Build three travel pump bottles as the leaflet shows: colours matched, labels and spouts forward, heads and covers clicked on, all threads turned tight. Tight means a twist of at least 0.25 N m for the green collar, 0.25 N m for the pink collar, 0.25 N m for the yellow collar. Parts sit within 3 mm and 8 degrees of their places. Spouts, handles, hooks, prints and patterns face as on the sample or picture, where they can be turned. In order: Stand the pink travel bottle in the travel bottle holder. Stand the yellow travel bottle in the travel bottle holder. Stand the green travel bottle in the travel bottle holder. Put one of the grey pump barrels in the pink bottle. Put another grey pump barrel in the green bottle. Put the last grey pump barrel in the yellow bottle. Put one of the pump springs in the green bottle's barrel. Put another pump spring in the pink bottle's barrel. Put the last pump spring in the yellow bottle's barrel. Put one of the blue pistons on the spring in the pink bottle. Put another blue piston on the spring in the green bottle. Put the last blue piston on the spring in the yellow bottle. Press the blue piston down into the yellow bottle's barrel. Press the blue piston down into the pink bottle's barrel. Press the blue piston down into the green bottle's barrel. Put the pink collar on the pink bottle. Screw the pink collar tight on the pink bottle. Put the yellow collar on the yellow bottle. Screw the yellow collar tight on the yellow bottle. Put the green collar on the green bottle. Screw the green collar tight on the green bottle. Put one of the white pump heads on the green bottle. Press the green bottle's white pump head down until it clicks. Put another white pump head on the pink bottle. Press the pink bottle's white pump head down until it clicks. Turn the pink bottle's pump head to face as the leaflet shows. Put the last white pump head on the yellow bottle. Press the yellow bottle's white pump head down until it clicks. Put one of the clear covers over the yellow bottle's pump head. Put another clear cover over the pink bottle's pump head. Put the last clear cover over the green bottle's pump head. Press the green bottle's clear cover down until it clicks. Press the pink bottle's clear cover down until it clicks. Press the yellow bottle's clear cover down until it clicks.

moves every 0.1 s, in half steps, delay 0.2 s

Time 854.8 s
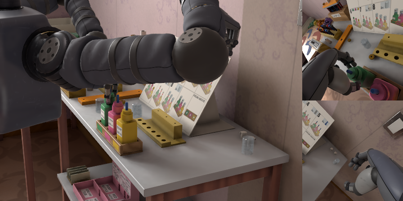C520 R540566523500600500578500562037t515521625i524573625m506573625r490540566l479539560e520543430 L467616584500600500489500401038t515480625i524427625m506427625r490460566l478461560e428538622

hold
hold
L498502500
hold
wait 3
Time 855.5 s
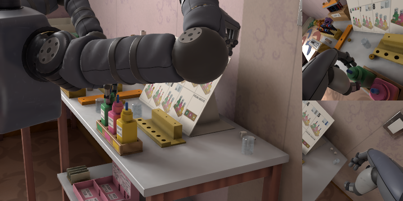C520 R540566523500600500578500562037t515521625i524573625m506573625r490540566l479539560e520543430 L467616584500600500489500401038t515480625i524427625m506427625r490460566l478461560e428538622

L500498500
hold
L502498500
hold
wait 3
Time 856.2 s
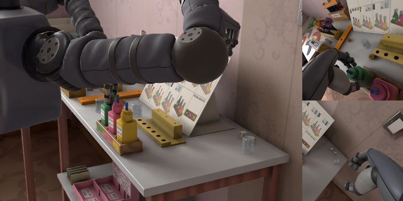C520 R540566523500600500578500562037t515521625i524573625m506573625r490540566l479539560e520543430 L467616584500600500489500401038t515480625i524427625m506427625r490460566l478461560e428538622

hold
L498500500
L498500500500502500500
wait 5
L500500502500498500500
hold
hold
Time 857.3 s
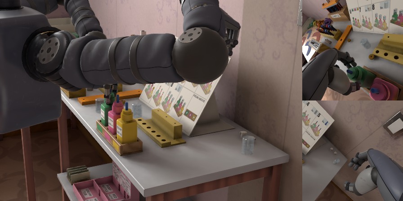C520 R540566523500600500578500562037t515521625i524573625m506573625r490540566l479539560e520543430 L467616584500600500488500401038t515480625i524427625m506427625r490460566l478461560e427538622

hold
hold
L498500499
hold
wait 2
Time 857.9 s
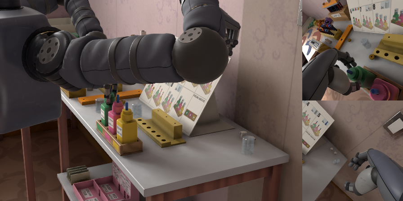C520 R540566523500600500578500562037t515521625i524573625m506573625r490540566l479539560e520543430 L467616584500600500489500401038t515480625i524427625m506427625r490460566l478461560e427538622

hold
hold
L500502500
hold
L502500500
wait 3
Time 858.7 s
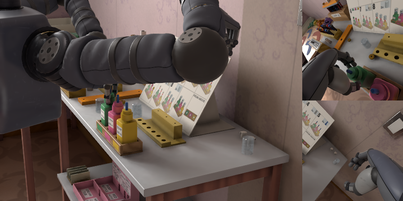C520 R540566523500600500578500562037t515521625i524573625m506573625r490540566l479539560e520543430 L467616584500600500489500401038t515480625i524427625m506427625r490460566l478461560e428538622

hold
hold
L498500500500502500500
L498498500
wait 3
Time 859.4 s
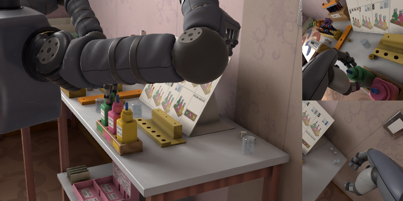C520 R540566523500600500578500562037t515521625i524573625m506573625r490540566l479539560e520543430 L467616584500600500488500401038t515480625i524427625m506427625r490460566l478461560e427538622

hold
hold
L500500500500498500500
hold
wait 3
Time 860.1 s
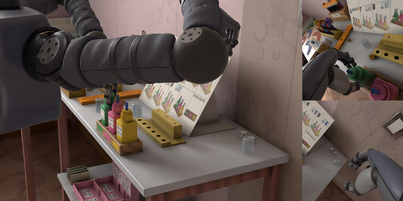C520 R540566523500600500578500562037t515521625i524573625m506573625r490540566l479539560e520543430 L467616584500600500489500401038t515480625i524427625m506427625r490460566l478461560e427538622

hold
L500502498
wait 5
L499498502
hold
L500498502
hold
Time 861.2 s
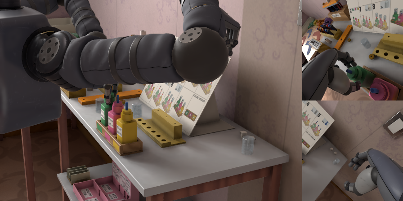C520 R540566523500600500578500562037t515521625i524573625m506573625r490540566l479539560e520543430 L467616584500600500489500401038t515480625i524427625m506427625r490460566l478461560e428538622

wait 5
L500502498
hold
hold
hold
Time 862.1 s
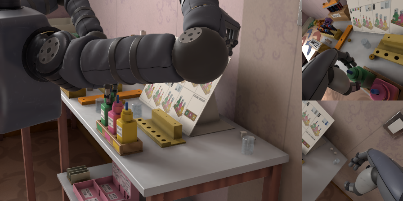C520 R540566523500600500578500562037t515521625i524573625m506573625r490540566l479539560e520543430 L467616584500600500489500401038t515480625i524427625m506427625r490460566l478461560e428538622

hold
hold
L498498500
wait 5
L500500502
L502500501
hold
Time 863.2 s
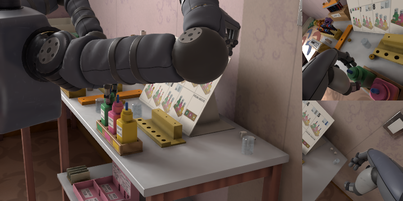C520 R540566523500600500578500562037t515521625i524573625m506573625r490540566l479539560e520543430 L467616584500600500489500401038t515480625i524427625m506427625r490460566l478461560e427538622

hold
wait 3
L498500499
hold
hold
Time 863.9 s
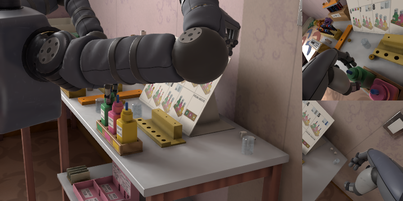C520 R540566523500600500578500562037t515521625i524573625m506573625r490540566l479539560e520543430 L467616584500600500489500401038t515480625i524427625m506427625r490460566l478461560e427538622

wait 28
L500502500
hold
L500500500
hold
hold
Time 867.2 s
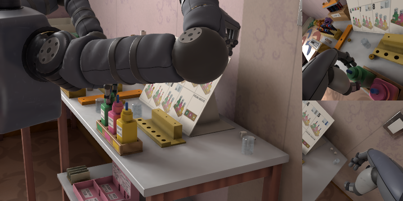C520 R540566523500600500578500562037t515521625i524573625m506573625r490540566l479539560e520543430 L467616584500600500489500401038t515480625i524427625m506427625r490460566l478461560e428538622

hold
hold
hold
L500498502
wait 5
L498500499
hold
hold
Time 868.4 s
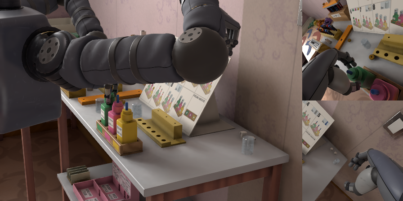C520 R540566523500600500578500562037t515521625i524573625m506573625r490540566l479539560e520543430 L467616584500600500489500401038t515480625i524427625m506427625r490460566l478461560e427538622

hold
hold
hold
hold
L500502500
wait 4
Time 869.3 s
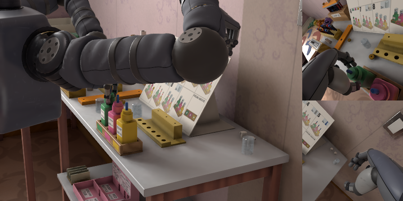C520 R540566523500600500578500562037t515521625i524573625m506573625r490540566l479539560e520543430 L467616584500600500489500401038t515480625i524427625m506427625r490460566l478461560e428538622

hold
L500498500
Le502490493
L500498500
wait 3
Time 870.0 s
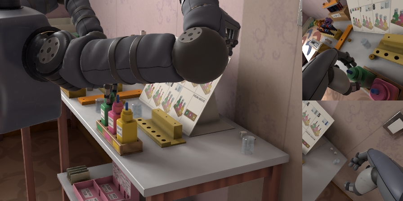C520 R540566523500600500578500562037t515521625i524573625m506573625r490540566l479539560e520543430 L467616584500600500489500401038t515480625i524427625m506427625r490460566l478461560e428537622

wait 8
L500502500
hold
hold
hold
hold
hold
L500498500502502500500
hold
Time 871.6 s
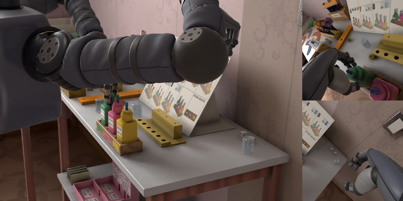C520 R540566523500600500578500562037t515521625i524573625m506573625r490540566l479539560e520543430 L467616584500600500489500401038t515480625i524427625m506427625r490460566l478461560e428537622

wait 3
L498500500
L498500500498498500500
hold
hold
